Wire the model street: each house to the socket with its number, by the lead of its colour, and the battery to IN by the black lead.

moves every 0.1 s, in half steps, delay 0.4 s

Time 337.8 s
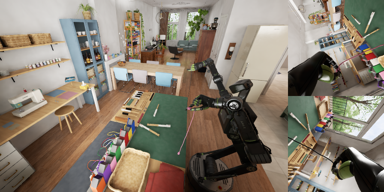C531 R632615589429544555439500421001t514536624i516559625m507545562r490543556l478542551e726648594 L572615404410544497504500400001t517464624i516441624m506455562r490457556l478458550e646649348

hold
hold
hold
hold
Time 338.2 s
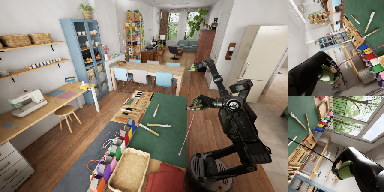C531 R632615589429544555439500421001t514536624i516559625m507545562r490543556l478542551e726648594 L572615404410544497504500400001t516464623i516441625m506455562r490457556l478458550e646649348

hold
hold
hold
hold
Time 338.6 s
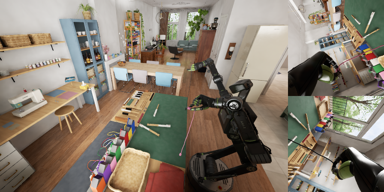C531 R632615589429544555439500421001t514536624i516559625m507545562r490543556l478542551e726648594 L572615404410544497504500400001t516464623i516441625m506455562r490457556l478458550e646649348

hold
hold
B500499500
B500496500
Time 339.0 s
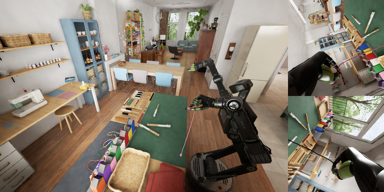C531 R632615589429544555439500421001t514536624i516559625m507545562r490543556l478542551e726648594 L572615404410544497504500400001t516464623i516441625m506455562r490457556l478458550e646649348

B499491500
Rt502510497 B499486500
B499481500
B498477500
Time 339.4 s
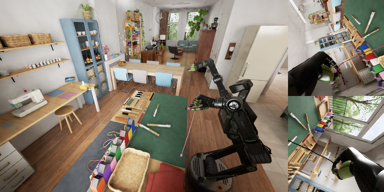C531 R632615589429544555439500421001t514536624i516559625m507545562r490543556l478542551e726648594 L572616404410544497504500400001t516464623i516441625m506455562r490457556l478458550e646649348

R504500505 B497473500
B497469500
B497464500
B497460500
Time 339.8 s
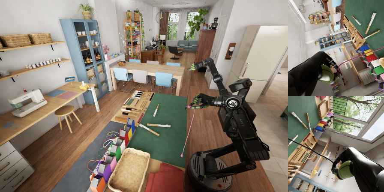C531 R634615595429544555439500421001t515536624i516559625m507545562r490543556l478542551e728648599 L574616410410544497504500400001t516464623i516441625m506455562r490457556l478458550e648649353

B497457500
B497453500
B496449500
B495447500
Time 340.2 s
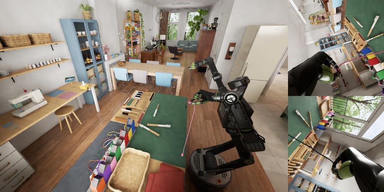C531 R640615608429544555439500421001t515536624i516559625m507545562r490543556l478542551e733648612 L580616423410544497504500400001t516464623i516441625m506455562r490457556l478458550e653649365

B495444500
B495441500
B495439500
B495437499
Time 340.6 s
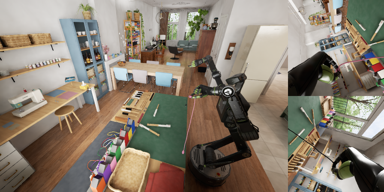C531 R647615628429544555439500421001t515536624i516559625m507545562r490543556l478542551e741648630 L588616443410544497504500400001t516464623i516441625m506455562r490457556l478458550e661649384

B495435499
B495434500
B495433501
Lt500491497i502510497 B495432500
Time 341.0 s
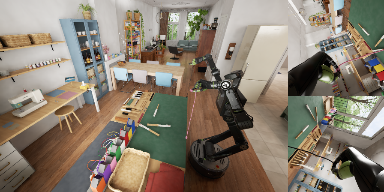C531 R658615652429544555439500421001t515536624i516559625m507545562r490543556l478542551e751648654 L598616467410544497504500400001t516464623i516441625m506455562r490457556l478458550e671649407

B495432500
B494432500
B494432500
B495432499
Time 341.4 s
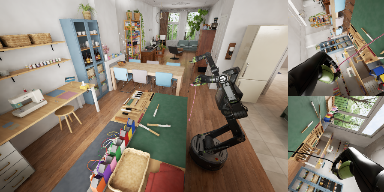C531 R669615679429544555439500421001t515536624i516559625m507545562r490543556l478542551e761648680 L609616494410544497504500400001t516464623i516441625m506455562r490457556l478458550e682649434

B495433500
B495435500
B495436500
B495438500
